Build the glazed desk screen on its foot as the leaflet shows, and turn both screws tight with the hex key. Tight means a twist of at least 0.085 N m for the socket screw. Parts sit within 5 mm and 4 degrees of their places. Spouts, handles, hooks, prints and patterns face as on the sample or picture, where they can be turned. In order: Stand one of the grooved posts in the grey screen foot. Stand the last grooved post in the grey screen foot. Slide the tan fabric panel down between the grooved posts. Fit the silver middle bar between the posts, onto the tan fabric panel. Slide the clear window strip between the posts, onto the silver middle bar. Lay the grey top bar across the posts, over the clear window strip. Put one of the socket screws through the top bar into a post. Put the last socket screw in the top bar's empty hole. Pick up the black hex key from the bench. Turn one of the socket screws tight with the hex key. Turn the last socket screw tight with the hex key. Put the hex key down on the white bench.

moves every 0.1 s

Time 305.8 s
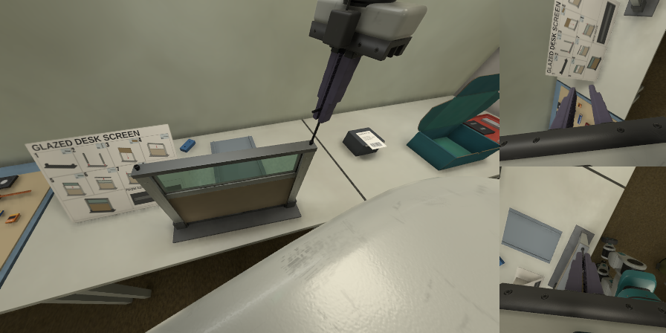C550 R537553327499600501541501409004e602483287 L373560272481575563553562442027e384533158 E472550

R500502500500531500500
R500502500500511500500
hold
hold
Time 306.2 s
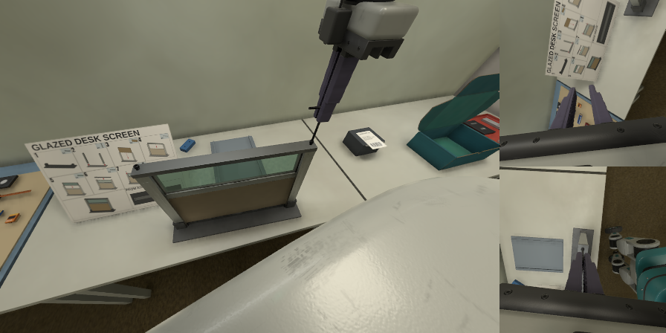C550 R537553327499600501515501401004e601481286 L373560272481575563553562442027e384533158 E472550

R500498500
R500494500500496500500
R500494501500478500500
R500497500500458500500
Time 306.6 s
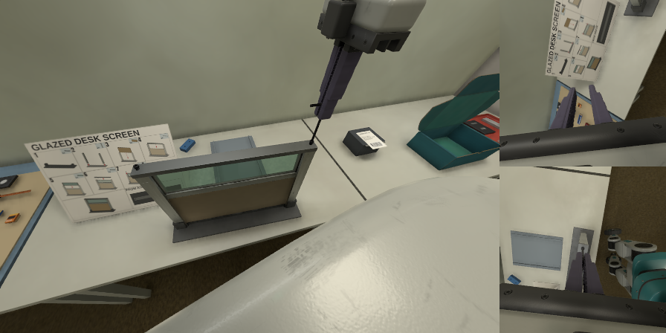C550 R537551327499600501529501404004e601482287 L373560272481575563553562442027e384533158 E472550

R500500500501449500500
R500500500501447500500
R500500500500447500500e507518516
R500500500500447500500
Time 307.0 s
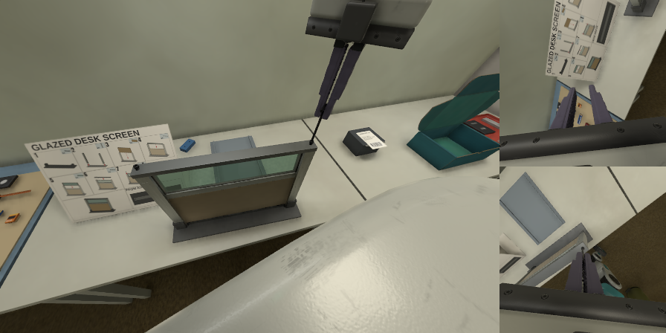C550 R537551327498600501589502454004e605490293 L373560272481575563553562442027e384533158 E472550

R500501501500447500500
R500500500501447500500
R499500500501447500500
R499500500500447500500e501512511
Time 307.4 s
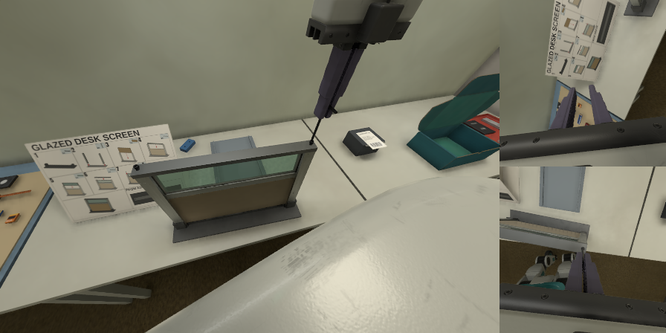C550 R537551327498600501597502524004e606495297 L373560272481575563553562442027e384533158 E472550

R500500500500447500500
R500500500500447500500
R500500499500447500500
R500500500500447500500
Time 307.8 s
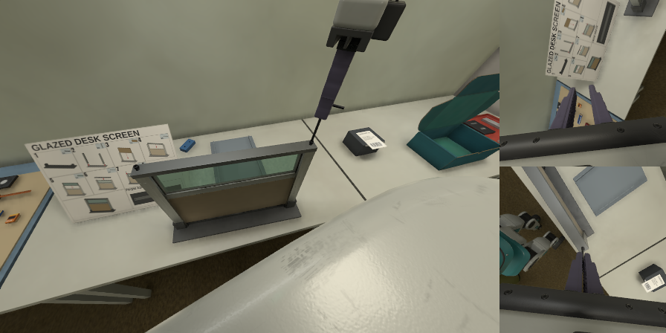C550 R537551327498600500549501587004e606499301 L373560272481575563553562442027e384533158 E472550

R500500500501447500500e500509507
R500500500501447500500
R500500500500447500500
R500500500500447500500
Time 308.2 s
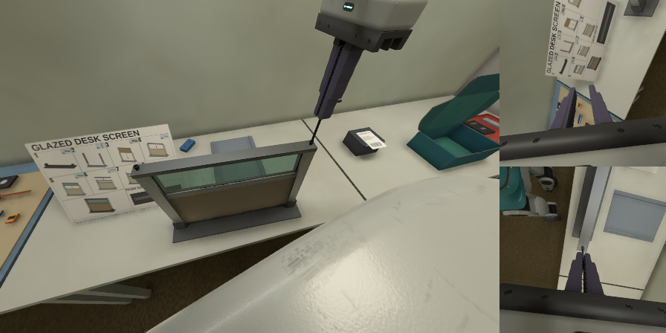C550 R537551327498600500461500592004e606502303 L373560272481575563553562442027e384533158 E472550

R500500500500447500500e499507506
R500500500500447499500
R500500500501447500500
R500500500501447500500
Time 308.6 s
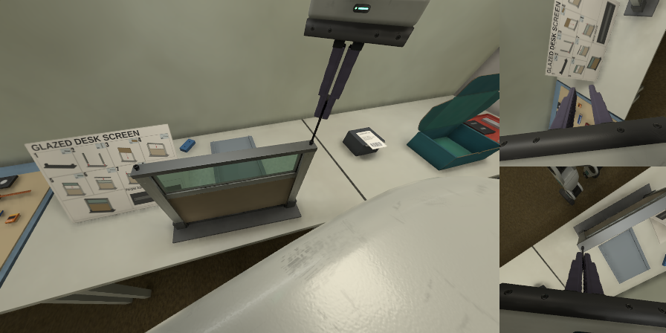C550 R537551327499600500406499535004e606505305 L373560272481575563553562442027e384533158 E472550

R500500500500447500500e499506505
R500500500500447500500
R500500500501447500500
R500500500501450500500
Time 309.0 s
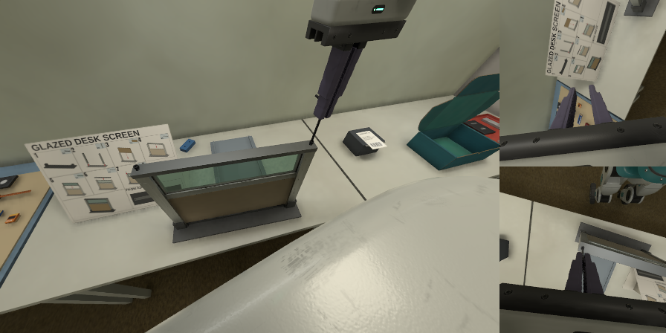C550 R537551327499600500410499456004e606507307 L373560272481575563553562442027e384533158 E472550

R500500500500469499500
hold
R500500500500499500500
hold
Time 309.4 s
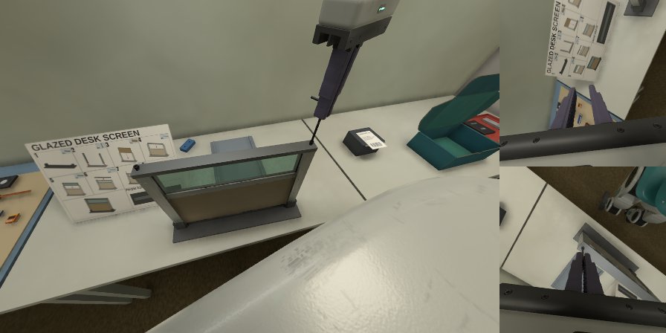C550 R537551327500600500426500433004e606507307 L373560272481575563553562442027e384533158 E472550

hold
R500500499
R500501499
R500504499
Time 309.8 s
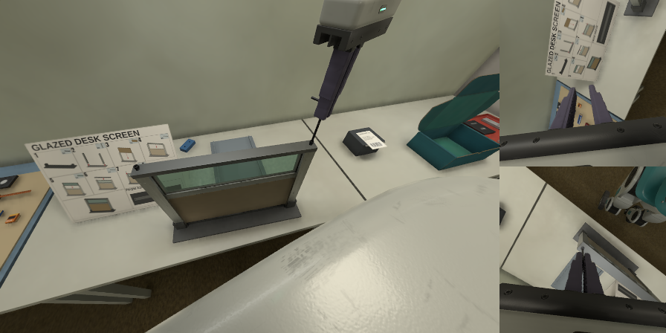C550 R537551327499600500425500433004e606507307 L373560272481575563553562442027e384533158 E472550

R500508500500502500500
R500506500500515500500e501505502
R500502500500531500500
R500502500499543500500
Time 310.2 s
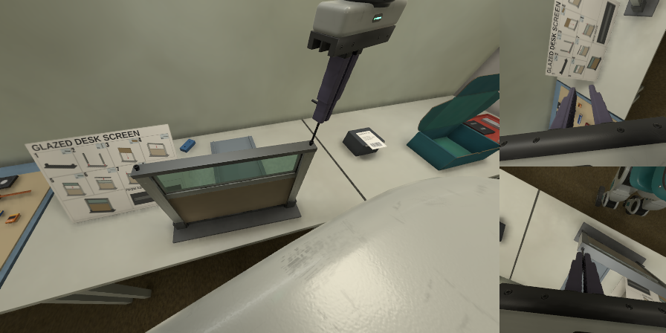C550 R537553327499600501412500453004e606508308 L373560272481575563553562442027e384533158 E472550

R500502500499551500500
R500502500499555500500
R500502500499555500500e501497497
R500502500500555500500
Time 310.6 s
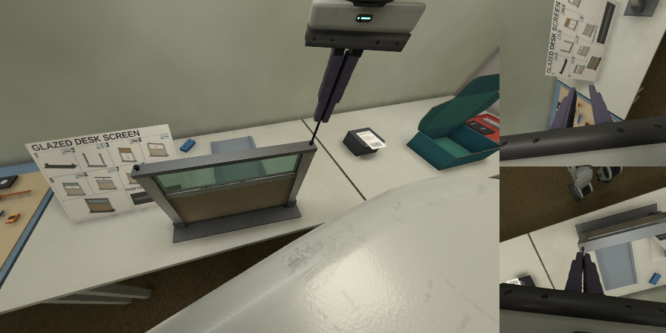C550 R537553327499600500405499530004e606506306 L373561272481575563553562442027e384533158 E472550

R500502500500555500500
R500502500499555500500e501497497
R500502500499555500500
R500502500499555500500
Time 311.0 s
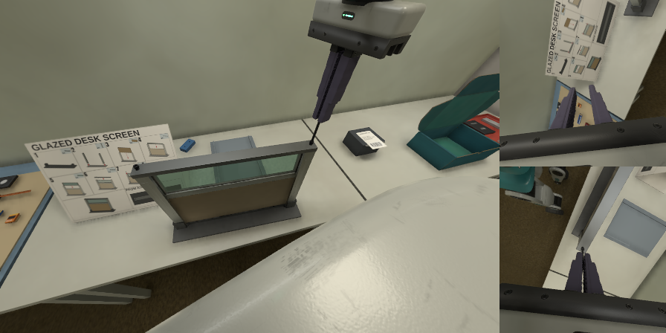C550 R537553327499600500459500591004e606504304 L373560272481575563553562442027e384533158 E472550

R500502499499555501500
R500502500500555501500e502496495
R500502500500555500500
R500502500499555500500
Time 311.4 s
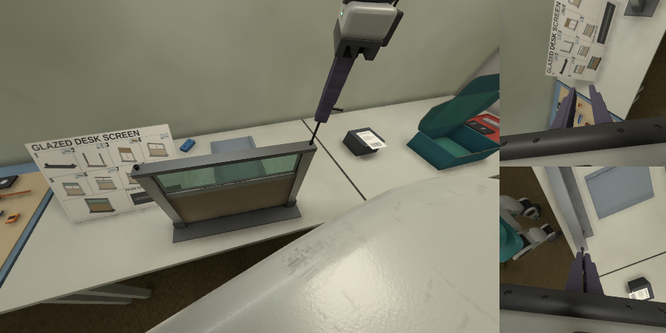C550 R537553327498600501530500595004e607501302 L373560272481575563553562442027e383533158 E472550

R500502500499555500500e500494495
R500502500499556501500
R500502500499556501500
R500502500499555500500e499490493
